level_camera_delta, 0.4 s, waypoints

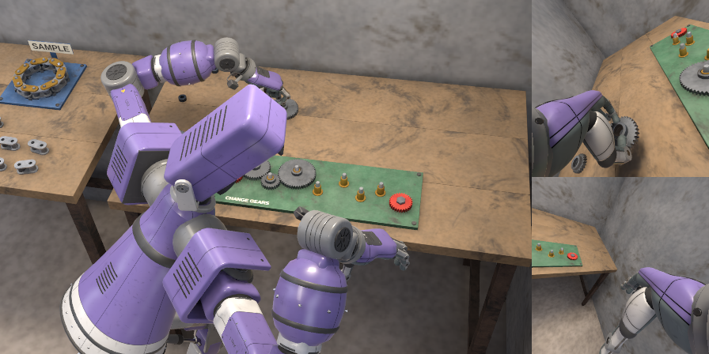R 125 1083 735, 0 100 0, 88 0 47, 96, tips 15 -12 123, 21 106 124, 4 106 125, -13 107 122. L -69 1313 1455, 0 100 1, -99 0 -15, 13, tips 18 -28 107, 18 -67 108, 6 -45 63, -10 -42 56. Base. Camera 1390, -5 74 67, 100 6 0

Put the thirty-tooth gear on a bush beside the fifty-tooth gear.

R500500500500500500500 L562498358499505500487t502474485i505527482m500500500r500500501 B500500500
